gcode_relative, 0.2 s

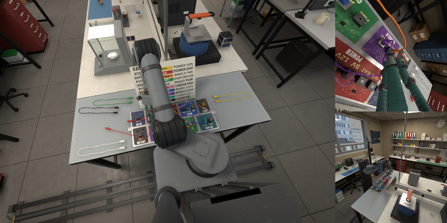R 331 191 939, -62 6 -78, -78 -9 62, 27. Base. Camera 3 158 1707, 46 -8 -89, -17 -98 0

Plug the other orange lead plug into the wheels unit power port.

G91 G1 X13.0 Y-1.0 Z28.2 A0.0 B-0.1 C0.5 S26.8
